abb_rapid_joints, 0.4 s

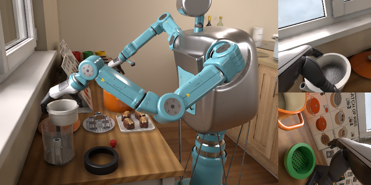R joints 32 113 -57 107 35 -19 43, 412 -640 844, 4 -49 -87, 100 8 0, 96, tips 15 -29 113, 21 122 114, 4 123 115. L joints 69 19 -25 77 44 -78 34, 696 151 924, 0 -47 -88, -100 -3 1, 96, tips 16 17 121, 21 -109 122, 4 -104 126. Torso joints 203. Base. Camera 630 1091 1269, -22 -93 -30, -97 22 2
T_ROB_R: MoveAbsJ [31.7,112.7,-56.9,107.1,35.5,-19.4,42.9], vmax, fine, tool0;
T_ROB_R: g_MoveTo 96.0;
T_ROB_R: Set_thumb [15.0,-28.7,113.3];
T_ROB_R: Set_index [21.0,122.5,113.8];
T_ROB_R: Set_middle [3.9,122.7,114.5];
T_ROB_L: MoveAbsJ [68.9,19.3,-25.0,77.0,44.3,-78.0,34.4], vmax, fine, tool0;
T_ROB_L: g_MoveTo 96.0;
T_ROB_L: Set_thumb [15.8,16.9,120.7];
T_ROB_L: Set_index [21.1,-109.0,121.6];
T_ROB_L: Set_middle [4.2,-104.5,125.5];
Set_torso [202.7];
Set_base [0.0,0.0,0.0];

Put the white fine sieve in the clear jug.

T_ROB_R: MoveAbsJ [31.7,112.7,-57.0,107.0,35.4,-19.4,42.9], vmax, fine, tool0;
T_ROB_R: Set_thumb [15.1,-28.7,113.2];
T_ROB_R: Set_index [21.0,122.6,113.7];
T_ROB_R: Set_middle [3.9,122.4,114.8];
T_ROB_L: MoveAbsJ [69.8,18.0,-25.5,73.0,43.6,-75.6,32.9], vmax, fine, tool0;
T_ROB_L: g_MoveTo 93.6;
T_ROB_L: Set_thumb [14.2,2.5,123.7];
T_ROB_L: Set_index [19.4,-92.3,125.6];
T_ROB_L: Set_middle [5.8,-92.9,127.1];
Set_base [0.0,0.2,0.0];
